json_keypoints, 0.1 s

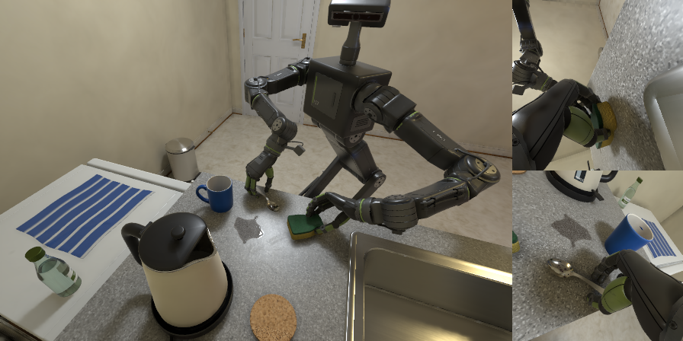R 481 205 15, -1 11 -99, 100 10 0, 25, tips 15 27 124, 24 67 125, 7 66 124, -10 40 66, -21 39 60. L 397 395 24, 70 -23 -67, 30 95 0, 34, tips 15 -18 125, 21 -68 126, 4 -67 126, -13 -59 121, -27 -60 109. Camera 738 718 559, -33 -71 -62, -91 42 0
{"right": {"points": [482.1, 192.6, 134.1, 458.6, 203.2, 14.7, 503.4, 207.6, 14.8], "thumb": [15.1, 26.6, 124.1], "index": [23.6, 66.8, 125.0], "middle": [6.6, 66.4, 124.5], "ring": [-9.9, 40.2, 66.2], "little": [-21.0, 39.3, 59.5]}, "left": {"points": [312.6, 422.4, 104.4, 405.5, 421.2, 23.6, 388.9, 369.3, 23.8], "thumb": [14.7, -17.8, 124.6], "index": [21.3, -67.9, 125.8], "middle": [3.7, -66.6, 125.9], "ring": [-12.6, -58.6, 121.5], "little": [-27.5, -60.3, 109.2]}}

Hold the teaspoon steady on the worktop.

{"right": {"points": [482.0, 192.9, 132.4, 461.8, 203.8, 13.2, 499.0, 207.5, 13.1], "thumb": [15.2, 31.6, 124.2], "index": [23.6, 62.8, 125.0], "middle": [6.6, 63.5, 125.5], "ring": [-10.0, 39.6, 65.8], "little": [-20.8, 39.3, 59.5]}, "left": {"points": [312.8, 422.6, 103.9, 403.4, 414.3, 23.2, 391.6, 376.9, 23.3], "thumb": [15.4, -25.8, 123.6], "index": [21.1, -63.2, 124.8], "middle": [3.9, -62.6, 124.7], "ring": [-12.6, -58.7, 121.5], "little": [-27.0, -61.0, 109.2]}}
